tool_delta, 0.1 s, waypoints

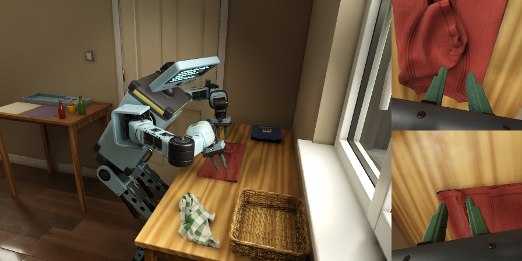R 142 661 1211, 41 90 -13, -86 43 28, 30. L 182 661 1590, 14 99 -5, -93 14 33, 30. Base. Camera 1508, 1 37 93, 100 -3 0

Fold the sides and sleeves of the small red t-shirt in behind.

R501497489493501506501 L494498489497501505500 B500500500
